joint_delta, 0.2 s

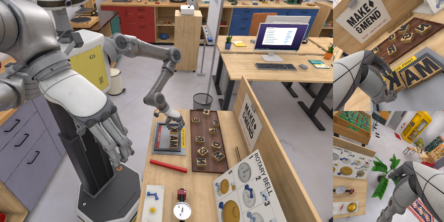R joints 80 75 -32 94 -100 99 -146, 597 -314 1484, 0 0 -100, 100 0 0, 104, tips 9 -10 133, 25 112 135, 7 113 135, -11 113 131. L joints 31 66 -92 132 -2 -85 126, 413 304 923, 0 0 -100, -87 -49 0, 46, tips 13 -19 134, 26 -81 135, 7 -81 135, -11 -47 60. Torso joints 912. Base. Camera 852 -476 1776, -42 66 -62, 84 54 0

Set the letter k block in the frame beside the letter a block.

L498499501496499503502485t501486498i499507499m500507498r500500500 B500500500
